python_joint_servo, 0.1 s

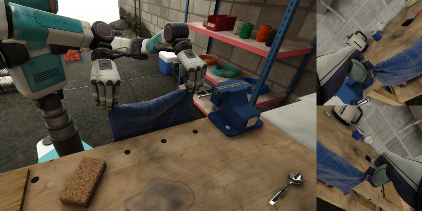R joints 130 14 -113 99 73 -98 112, 587 -49 276, 15 -24 -96, 80 -54 26, 0, tips 13 40 122, 21 48 119, 2 51 125, -12 48 119, -28 50 106. L joints 84 36 -48 75 71 -64 -6, 738 171 276, 25 -13 -96, -79 54 -28, 0, tips 14 -37 121, 22 -52 120, 4 -51 124, -13 -48 119, -28 -50 106. Torso joints 274. Camera 915 -318 566, -44 69 -58, 84 55 2
right.servo_j([2.263, 0.237, -1.966, 1.733, 1.273, -1.719, 1.951])
right.gripper.move(0.000)
right.move_thumb(0.013, 0.040, 0.122)
right.move_index(0.021, 0.048, 0.119)
right.move_middle(0.002, 0.051, 0.125)
right.move_ring(-0.012, 0.048, 0.119)
right.move_little(-0.028, 0.050, 0.106)
left.servo_j([1.467, 0.627, -0.845, 1.302, 1.240, -1.123, -0.098])
left.gripper.move(0.000)
left.move_thumb(0.014, -0.037, 0.121)
left.move_index(0.022, -0.052, 0.120)
left.move_middle(0.004, -0.051, 0.124)
left.move_ring(-0.013, -0.048, 0.119)
left.move_little(-0.028, -0.050, 0.106)
torso.move(0.274)

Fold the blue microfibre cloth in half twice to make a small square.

right.servo_j([2.229, 0.280, -1.985, 1.643, 1.261, -1.640, 1.852])
right.move_thumb(0.021, 0.078, 0.097)
right.move_index(0.019, 0.029, 0.109)
right.move_middle(0.006, 0.036, 0.116)
left.servo_j([1.479, 0.542, -0.869, 1.197, 1.185, -1.051, -0.131])
left.move_thumb(0.021, -0.073, 0.099)
left.move_index(0.019, -0.031, 0.109)
left.move_middle(0.006, -0.036, 0.116)
